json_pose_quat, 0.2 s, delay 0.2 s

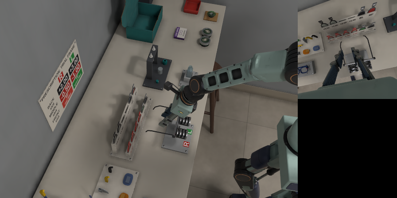R 546 -42 176, 41 -4 -91, -9 -100 0, 33. Camera 489 653 1247, 10 -59 -80, -98 -18 0
{"arm": {"position": [0.546, -0.042, 0.176], "rotation": [0.009, 0.976, -0.045, 0.212], "gripper": 0.033}}

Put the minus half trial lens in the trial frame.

{"arm": {"position": [0.627, 0.017, 0.173], "rotation": [0.008, 0.977, -0.046, 0.208]}}
